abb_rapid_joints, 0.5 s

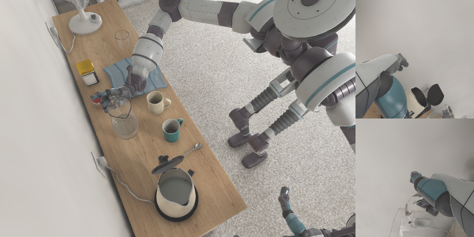R joints 114 57 -104 96 -94 -37 -73, 867 -188 173, 21 88 43, 98 -17 -13, 0, tips 73 123 96, 32 61 84, 7 62 80. L joints 20 64 39 117 118 -48 48, 619 424 313, 20 -96 -17, -98 -21 0, 119, tips 21 44 130, 30 -160 131, 6 -160 132. Torso joints 303. Camera 870 424 1011, -23 -45 -86, -89 46 0
T_ROB_R: MoveAbsJ [114.0,57.3,-103.5,96.1,-94.2,-37.3,-72.7], vmax, fine, tool0;
T_ROB_R: g_MoveTo 0.0;
T_ROB_R: Set_thumb [73.0,122.5,96.2];
T_ROB_R: Set_index [32.4,60.5,84.1];
T_ROB_R: Set_middle [7.1,61.6,79.6];
T_ROB_L: MoveAbsJ [20.0,63.8,39.3,116.6,117.5,-47.9,47.6], vmax, fine, tool0;
T_ROB_L: g_MoveTo 119.0;
T_ROB_L: Set_thumb [21.1,44.0,130.2];
T_ROB_L: Set_index [30.2,-159.6,130.6];
T_ROB_L: Set_middle [5.7,-160.4,131.7];
Set_torso [303.0];

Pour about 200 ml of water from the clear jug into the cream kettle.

T_ROB_R: MoveAbsJ [117.4,56.9,-102.6,97.9,-90.0,-33.4,-75.5], vmax, fine, tool0;
T_ROB_R: Set_thumb [83.4,118.0,98.6];
T_ROB_R: Set_index [32.8,60.2,79.0];
T_ROB_R: Set_middle [7.1,61.8,74.3];
T_ROB_L: MoveAbsJ [19.9,63.7,39.5,116.7,117.5,-48.0,47.6], vmax, fine, tool0;
T_ROB_L: Set_thumb [21.4,43.9,130.0];
T_ROB_L: Set_middle [5.8,-160.2,130.9];
